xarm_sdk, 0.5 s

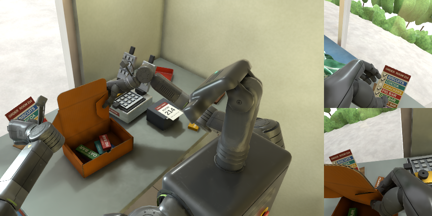R 632 -48 163, -13 77 -62, 98 1 -19, 3, tips 14 28 124, 21 44 123, 4 47 125, -12 56 121, -27 49 109. L 633 235 215, 68 -49 -55, -58 -81 0, 43, tips 15 -18 124, 21 -75 125, 3 -76 125, -13 -76 122, -28 -78 109. Base. Camera -142 413 870, 53 -57 -63, -68 -73 8
right.set_servo_cartesian([632.2, -48.1, 162.9, -163.2, -49.7, 77.8])
right.set_gripper_position(25)
right.move_thumb(14.4, 28.1, 124.0)
right.move_index(21.1, 44.3, 123.4)
right.move_middle(4.5, 47.4, 124.7)
right.move_ring(-12.5, 55.7, 120.9)
right.move_little(-27.4, 49.2, 109.5)
left.set_servo_cartesian([632.6, 235.0, 214.7, -179.8, -56.8, -35.6])
left.set_gripper_position(378)
left.move_thumb(15.5, -17.7, 124.3)
left.move_index(21.4, -75.2, 125.5)
left.move_middle(3.4, -75.6, 125.1)
left.move_ring(-12.7, -75.6, 121.9)
left.move_little(-27.9, -78.0, 109.3)
base.move(0.0, 0.0, 0.0)

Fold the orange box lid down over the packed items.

right.set_servo_cartesian([632.1, -48.1, 163.1, -163.3, -49.7, 77.9])
right.set_gripper_position(0)
right.move_thumb(11.5, 43.8, 119.1)
right.move_index(20.4, 40.6, 121.6)
right.move_middle(4.2, 43.9, 122.6)
right.move_little(-27.4, 49.6, 109.4)
left.set_servo_cartesian([636.7, 234.2, 170.9, -180.0, -57.0, -32.4])
left.set_gripper_position(375)
left.move_thumb(15.5, -17.8, 124.3)
left.move_little(-28.0, -78.1, 109.3)
